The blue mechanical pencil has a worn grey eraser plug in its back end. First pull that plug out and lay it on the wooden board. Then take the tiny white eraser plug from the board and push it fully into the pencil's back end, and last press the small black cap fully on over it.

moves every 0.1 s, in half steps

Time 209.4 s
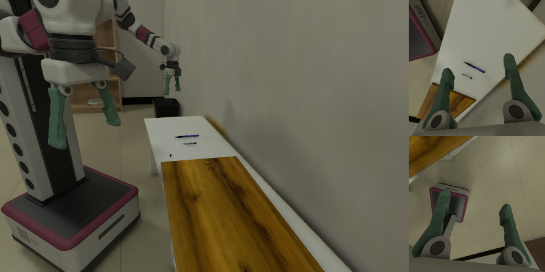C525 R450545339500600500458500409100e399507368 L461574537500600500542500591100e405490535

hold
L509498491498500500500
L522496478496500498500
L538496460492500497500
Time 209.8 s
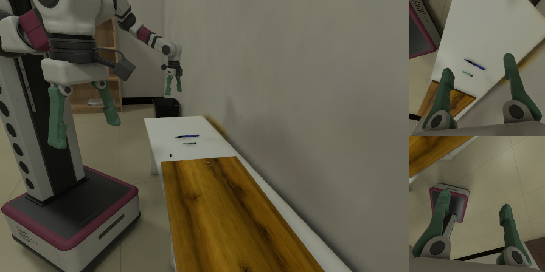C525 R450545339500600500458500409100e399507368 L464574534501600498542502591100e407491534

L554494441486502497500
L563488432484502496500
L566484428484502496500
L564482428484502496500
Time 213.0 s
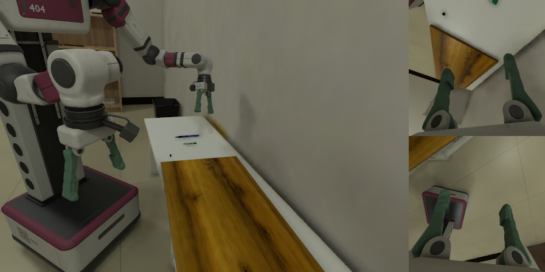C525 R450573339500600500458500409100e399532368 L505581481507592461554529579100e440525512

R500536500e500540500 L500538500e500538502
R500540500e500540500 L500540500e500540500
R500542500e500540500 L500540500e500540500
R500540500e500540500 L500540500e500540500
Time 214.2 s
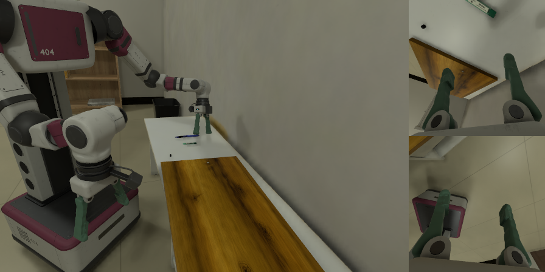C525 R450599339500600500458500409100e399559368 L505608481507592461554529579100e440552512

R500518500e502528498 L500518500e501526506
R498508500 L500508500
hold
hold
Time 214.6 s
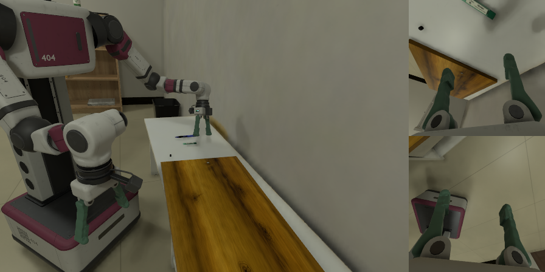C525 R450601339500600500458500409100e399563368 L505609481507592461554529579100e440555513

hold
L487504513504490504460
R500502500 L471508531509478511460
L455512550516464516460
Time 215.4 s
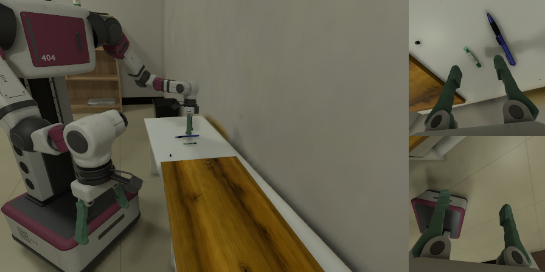C525 R450601339500600500458500409100e399563368 L486614501503599486499514599063e426555522

L435516564525444511460
L447514549519454508466
L462510534514468505500
L480504518508484503500
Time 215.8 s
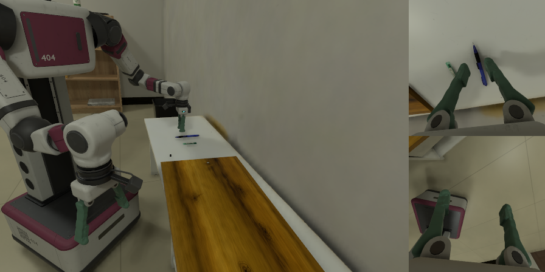C525 R450601339500600500458500409100e399563368 L476616511500600500468500595027e417554526

hold
hold
hold
L500518498
L500536498
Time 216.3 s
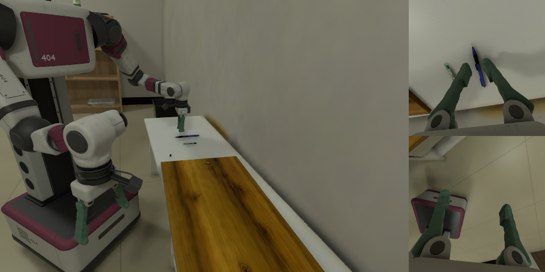C525 R450601339500600500458500409100e399563368 L476618511500600500468500595024e416555525

L502548498
L500550498
L500536498
L500518500
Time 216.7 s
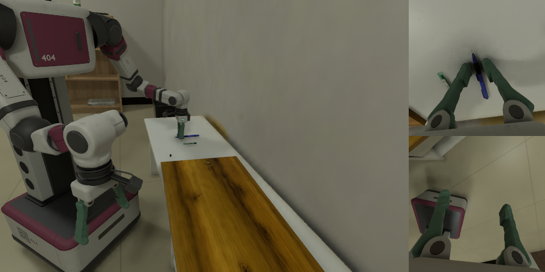C525 R450601339500600500458500409100e399563368 L476627510500600500468500595024e416560519

hold
L500508500
R502500500
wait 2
L500506500
hold
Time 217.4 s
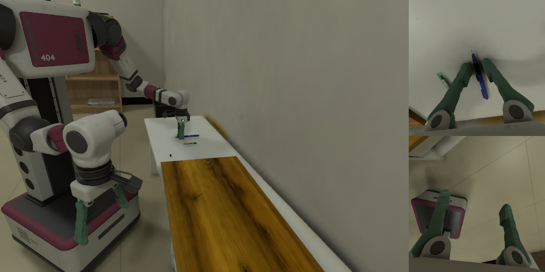C525 R450601339500600500458500409100e399563368 L476627510500600500468500595024e416560519

L500504500
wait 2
L500504500500500500490
L500504500500500500490
L500504500500500500490
hold
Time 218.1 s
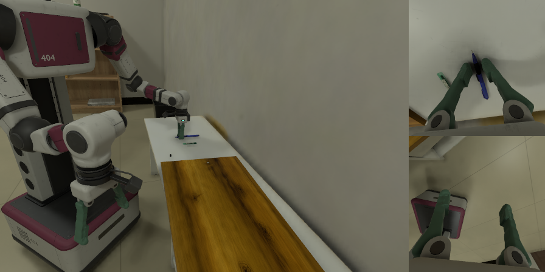C525 R450601339500600500458500409100e399563368 L476627510500600500468500595019e416561518

L500504502500498500482
hold
L500502502500500500500
R500500500
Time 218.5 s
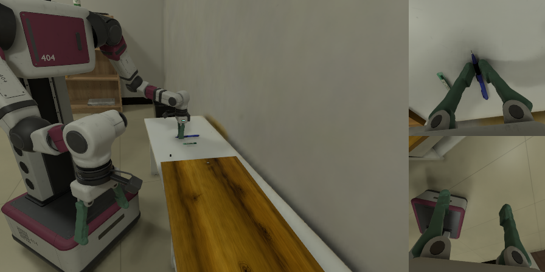C525 R450601339500600500458500409100e399563368 L476627510500600500467500595010e416561518

hold
hold
R515492508502498498460 L498486500
R533482515507498495460 L500470500
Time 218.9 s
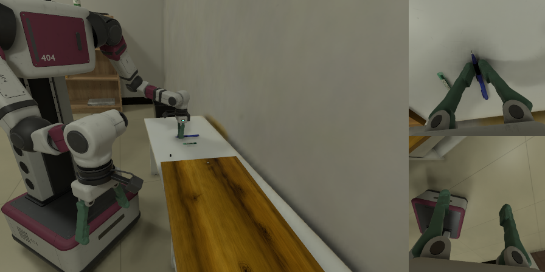C525 R451600339501600501458501409100e400562368 L476626510500600500467500595009e416560519

R552474523511496491460 L507454495498506500500
R565466529513494489500 L514444485496514500500
R569460533515494489500 L532452461490534497500
R569456535517494490460 L552462439484554494500
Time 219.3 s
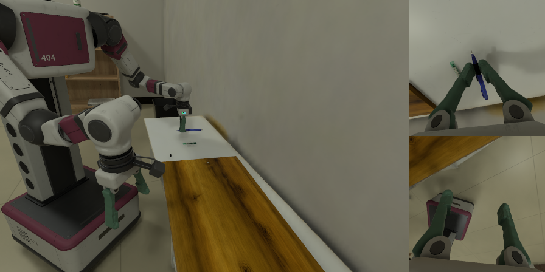C525 R465593346507599510462512408088e408556366 L480616506502600497481504598009e419556523

R567454537517494490460 L562468426483564492500
R562452538515494489460 L564468420483568490500
R558448540515494491460 L562464420483570486500
R554446542517494492463 L558458419482570482500
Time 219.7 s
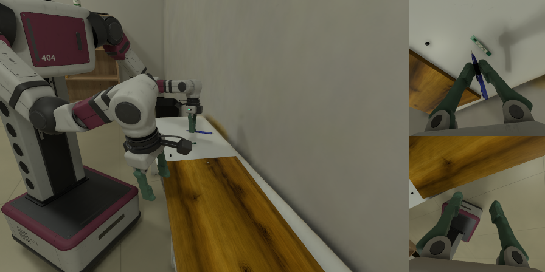C525 R479582354513597522468526409053e417547365 L494608488504598482533516593009e432557515

R550442543517494492500 L554454419484570482500
R546440545517494494500 L552450421484568480500
R544440545517494494500 L548446420484568476500
R542438546517494494500 L544442420485568474500
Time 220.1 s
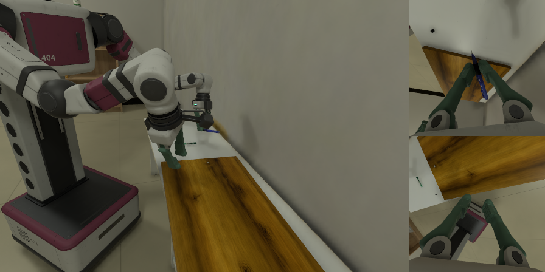C525 R490569364516592535474538411025e425536365 L505597470505594468578517561009e444556507

R535434548517494494500 L540438422485568474500
R531432547515494495500 L538436423485568472500
R529432547514496497500 L534434425485568470500
R525432549516496498500 L528430424485566468500
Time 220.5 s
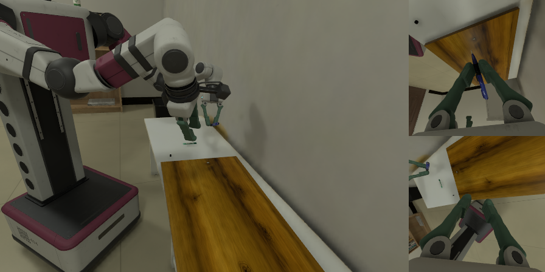C525 R497554375517587546478549415025e431525366 L514583453503589455599502511009e455551497

R521432550517494496500 L524426424485566466500
R517430550516494498500 L522424426486566464500
R513428550516494500500 L517422429486564464500
R511428549514494497500 L511420431486564462500
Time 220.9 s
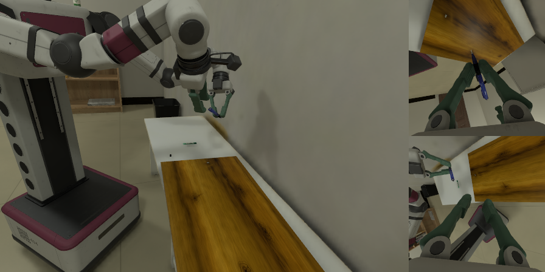C525 R501539386516581557483559421025e434513367 L518566436500583444589475463009e464544488

R507428551514494497500 L507416432486564460500
R503430551516494500500 L504416436486564458500
R501432550516494502500 L498414438484564458500
R499442548512496501500 L492414439484562458500
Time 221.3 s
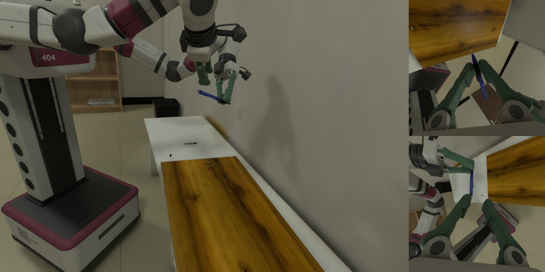C525 R502523398514574566486568428025e436502370 L519547422495577436549446431009e472535478

R501472548508496501500 L490412441482562456500
R506504545506498501500 L488414444484560456500
R508526541 L489430455488548465500
R506534537 L491450467490534475500
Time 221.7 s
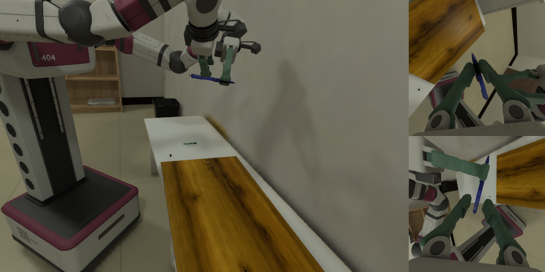C525 R503522408512571570487571430025e437500375 L516529410489572431497431428009e476525470

R504526524500500498500 L496474483493518487500
R503514514
R501506506
hold
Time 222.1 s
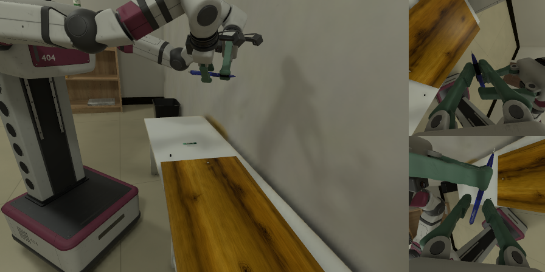C525 R504526412512571570488571430025e437503377 L516526408487570430488429431009e477523469

hold
hold
hold
R500500500500500500476
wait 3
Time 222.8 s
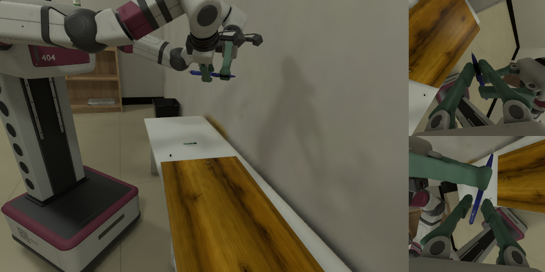C525 R504526412512571570488571430016e437503377 L516526408487570430488429431009e477523469

hold
hold
hold
hold
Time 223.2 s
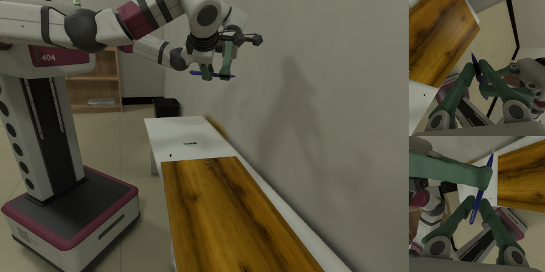C525 R504526412512571570488571430010e437503377 L516526408487570430488429431009e477523469

hold
hold
L500500500500500498513
hold
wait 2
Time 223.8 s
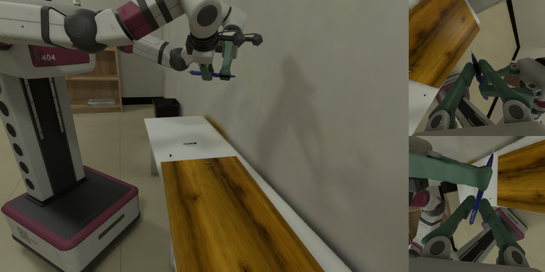C525 R504526412513571570488571430010e437503377 L516526408488571430488429431010e477523469

hold
hold
hold
hold
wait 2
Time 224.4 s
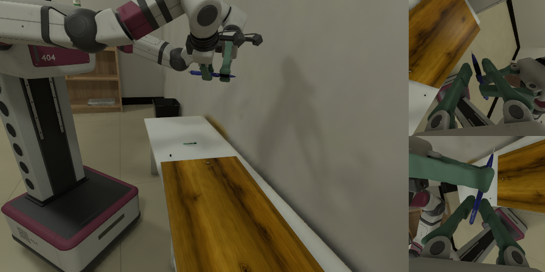C525 R504526412512571570488571430010e437503377 L516526408488571430487429431023e477523469

L501492508
L502482516
L504474524
L503468530
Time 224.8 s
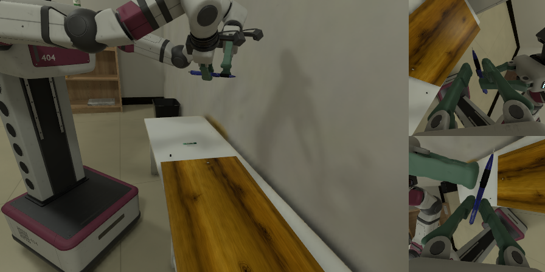C525 R504526412512571570488571430010e437503377 L517522412488571430487429431023e478520471

L492466535
L476470536
L451480529
L427488523
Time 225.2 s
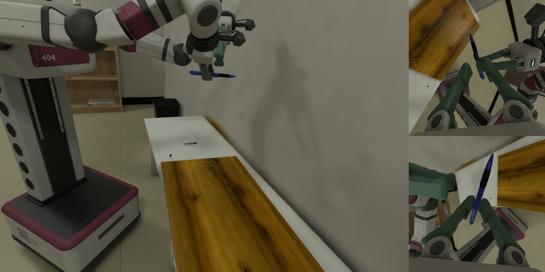C525 R504526412512571570488571430010e437503377 L509516419489571430487429430023e478519480

L412496517
L406502513500502502492
L415514501
L431524489
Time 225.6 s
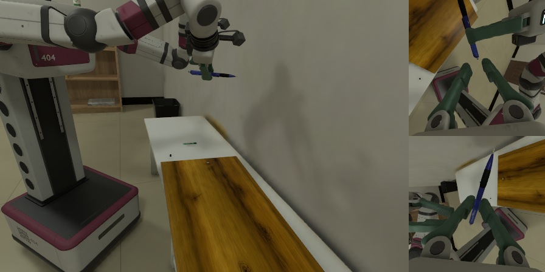C525 R504526412512571570488571430010e437503377 L490518421489571430487429430023e474525493

L456530475
L477534466
L491532467
L499524474
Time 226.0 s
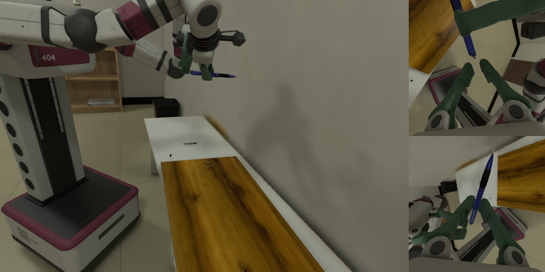C525 R504526411512571570488571430010e437503377 L486525414488571430487429431015e471534486

L502516484
L503508492
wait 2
L500500500
hold
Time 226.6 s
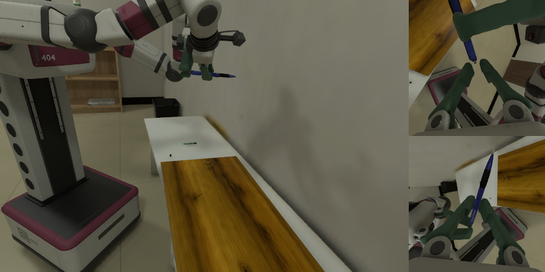C525 R504526412512571570488571430010e437503377 L486526412488571430487429431015e470537482

hold
L504498498
L508498497
L508498497
L506498499
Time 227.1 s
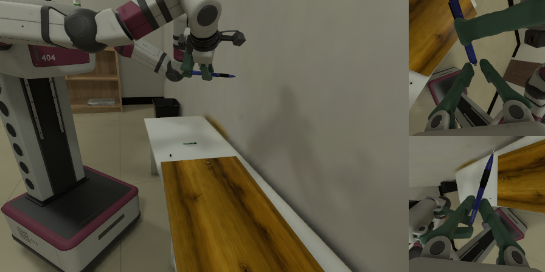C525 R504526412512571570488571430010e437503377 L488526412488571430487429431015e471536481

L504498500
hold
hold
L500500500500500500486
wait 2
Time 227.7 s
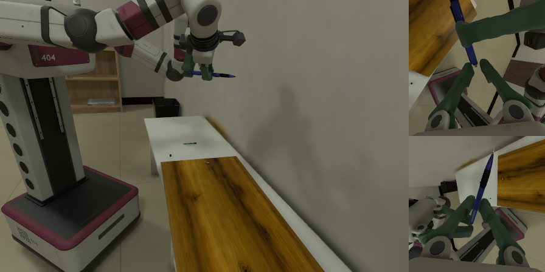C525 R504526411512571570488571430010e437503377 L488526412488571430487429431014e471536481

hold
hold
hold
hold
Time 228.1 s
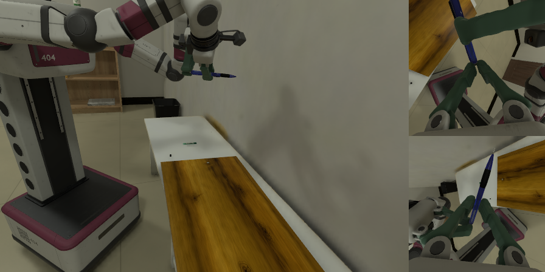C525 R504526411513571570488571430010e437503377 L488526412487571430487429431003e471536481

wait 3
L502498500
L500498500
L496498502
L492500501
